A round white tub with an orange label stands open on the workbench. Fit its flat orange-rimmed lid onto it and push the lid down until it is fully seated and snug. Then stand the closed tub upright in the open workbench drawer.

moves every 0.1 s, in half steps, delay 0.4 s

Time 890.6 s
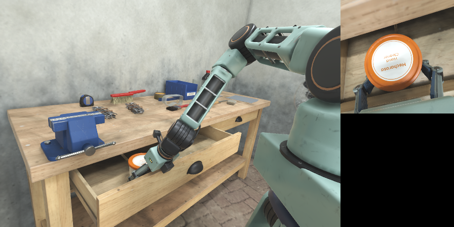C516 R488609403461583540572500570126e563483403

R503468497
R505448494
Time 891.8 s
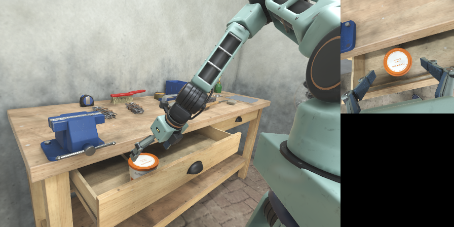C516 R493578399461583540572500570138e569451393

hold
hold
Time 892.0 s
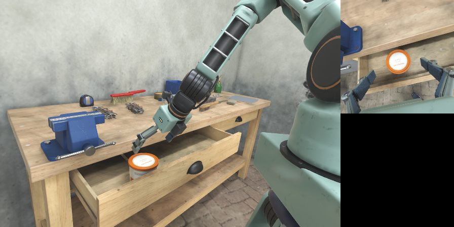C516 R494569397461583540572500570138e572439385

R499500501
hold
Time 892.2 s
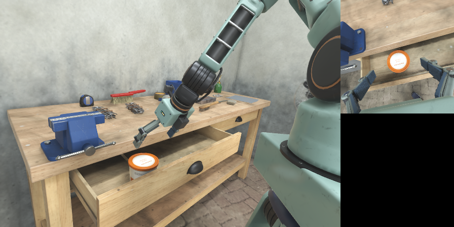C516 R495566396461583540572500570138e572437383

R500500500
hold
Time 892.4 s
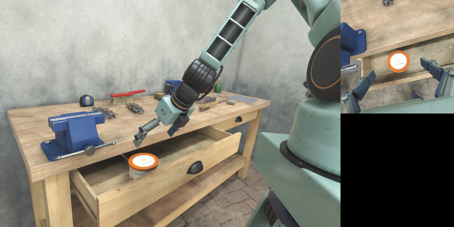C516 R495566396461583540572500570138e572437383

hold
hold
